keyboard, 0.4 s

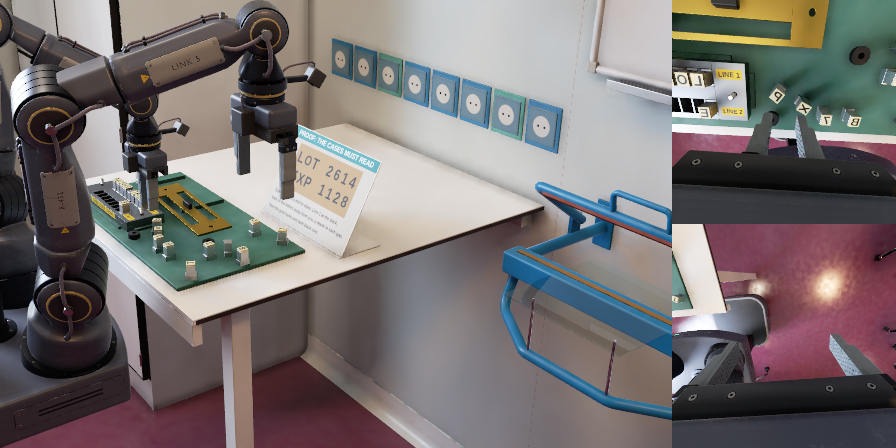R -100 481 1239, 0 100 0, 60 0 -80, 110. L -382 723 1719, 0 100 1, 57 1 -82, 28. Base. Camera 818, 1 41 91, 100 -1 0

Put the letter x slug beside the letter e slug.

L> d17 f22 s20 e21
